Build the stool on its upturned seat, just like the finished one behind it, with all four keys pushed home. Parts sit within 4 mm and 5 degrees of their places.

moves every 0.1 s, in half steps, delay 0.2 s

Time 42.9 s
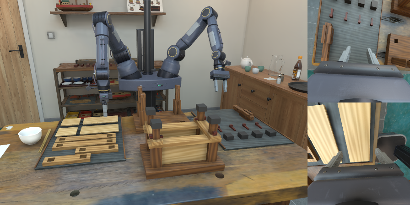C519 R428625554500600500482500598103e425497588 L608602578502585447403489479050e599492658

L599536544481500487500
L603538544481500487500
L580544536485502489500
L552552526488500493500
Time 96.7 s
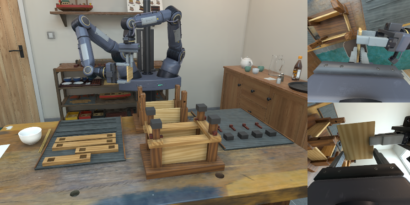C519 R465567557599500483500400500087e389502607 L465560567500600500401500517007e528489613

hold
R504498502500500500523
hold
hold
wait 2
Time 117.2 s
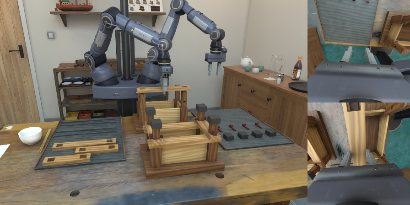C519 R513585536500600500482500598043e444494557 L590574577500600500402500482040e539475621

R498508502
R500516504
R500518502
R498516502
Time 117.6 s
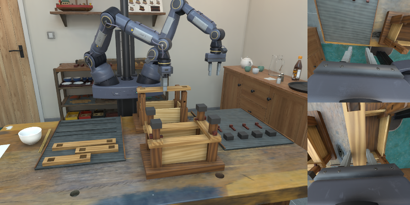C519 R513586536500600500483500598043e444495557 L589574577500600500402500482040e539475621

hold
hold
R498498502
hold
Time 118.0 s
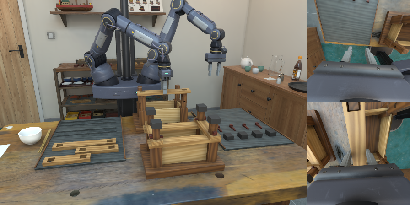C519 R513589536500600500483500598043e445495556 L590574577500600500402500482040e539475621

R498500502
R498512502
R498528502
R498544502
R498552502
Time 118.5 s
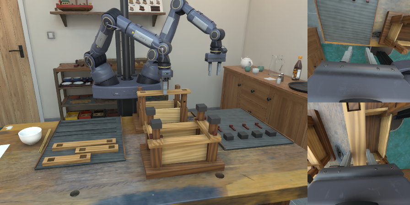C519 R513590536500600500482500598043e446496556 L589574577500600500402500482040e539475621

R498554502
R498554502e515528485
R498546502
R498536502
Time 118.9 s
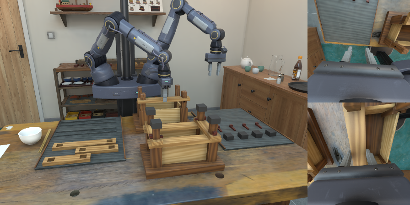C519 R513601536500600500482500598043e449500555 L590574577500600500402500482040e539475621

R496526502
R496516500
hold
R498500502
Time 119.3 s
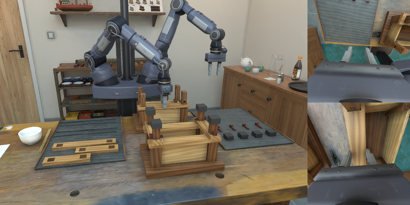C519 R513610536500600500482500598043e452505552 L590574577500600500402500482040e539475621

hold
hold
R498502502500500500513
hold
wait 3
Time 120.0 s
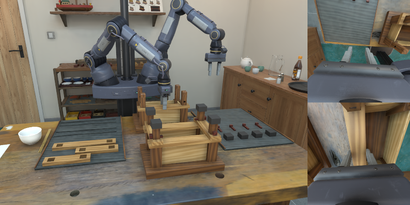C519 R513611536500600500483500598043e452505552 L589574577500600500402500482040e539475621

hold
R498488502
R498470502
R498444502
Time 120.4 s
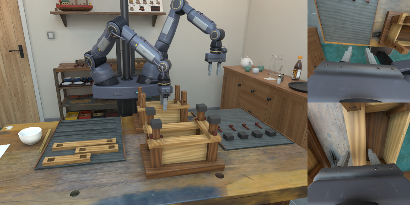C519 R513611536500600500483500598056e452505552 L590574577500600500402500482040e539475621

R498416502
R496396496500498498492
R493388485500496496500e459462507
R483420459499492492500e453478489
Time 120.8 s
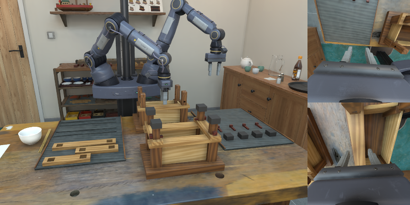C519 R513600536500600500483500598056e449500555 L590574577500600500402500482040e539475621

R468482421497488488500e450502464
R443522404497486486500
R418530410497490490500
R401524425498494494500
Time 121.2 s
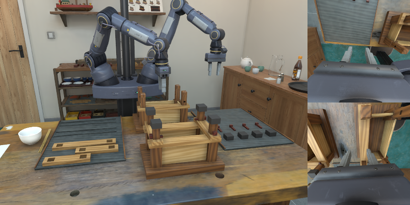C519 R508586524507600499476503597048e435495550 L590575577500600500402500482040e539475621

R392520436
R390522444
R386526448500502502500e431504481
R383532451500504504500e435508481
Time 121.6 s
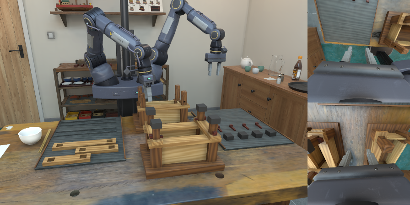C519 R487591508512599498472505596048e420495544 L589574577500600500402500482040e539475621

R387538458500504504500e443512484
R387544460500506506500e449516484
R386546464502506506500
R384550465502506506500
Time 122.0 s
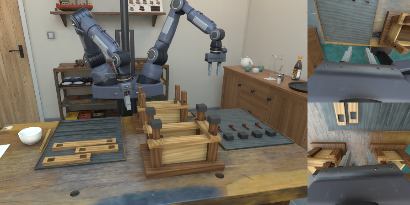C519 R465598498510600498474504596048e409497541 L589574577500600500402500482040e539475621

R388550468502506506500
R388550466502506506500
R388548466500506506500
R402548471500504506500
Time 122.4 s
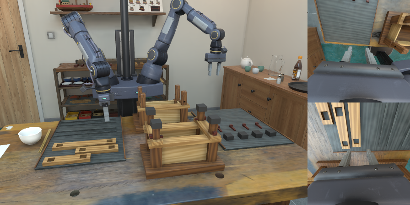C519 R437610489504600500479501598048e397503537 L589574577500600500402500482040e539475621

R423552478500504506500e471538480
R453550487
R478542494
R492528499500500500500
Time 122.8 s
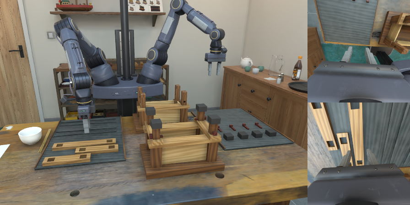C519 R418622483500600500482500598048e391510533 L589574577500600500402500482040e539475621

R498512502
hold
hold
hold
